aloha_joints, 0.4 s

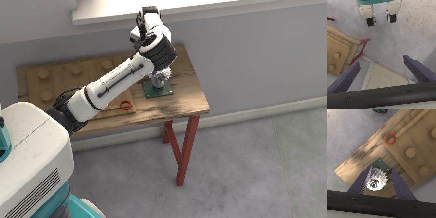R joints 40 135 -76 94 -56 65 -138, 109 -681 185, 0 -1 -100, 100 7 0, 58. L joints 141 3 -106 79 -38 91 -111, 371 -37 394, 0 0 -100, 0 100 0, 128. Torso joints 331. Camera -546 211 1403, 32 -51 -80, -79 -61 7
[2.458, 0.051, -1.851, 1.376, -0.667, 1.587, -1.941, 1.00, 0.692, 2.361, -1.330, 1.646, -0.977, 1.137, -2.408, 0.46, 0.331]

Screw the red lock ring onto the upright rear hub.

[2.458, 0.050, -1.850, 1.375, -0.667, 1.587, -1.940, 1.00, 0.652, 2.424, -1.360, 1.992, -1.064, 0.932, -2.266, 0.46, 0.331]
